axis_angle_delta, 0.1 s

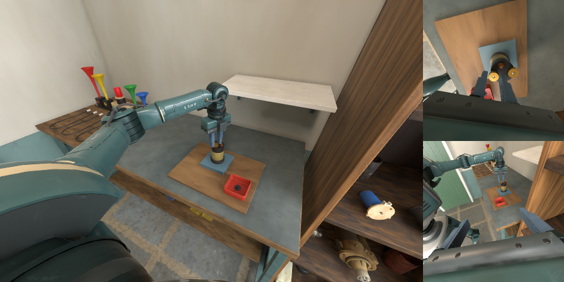R 384 -227 356, 13 89 -43, 99 -11 7, 110. L 549 324 146, 0 1 -100, 94 -35 0, 27. Base. Head 34 36. Camera 102 48 537, 67 45 -59, 55 -83 0

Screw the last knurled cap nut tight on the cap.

right position: 0.0 0.0 0.0
left position: 0.0 0.0 -0.1; rotation: 0.00 0.00 1.00 27.0
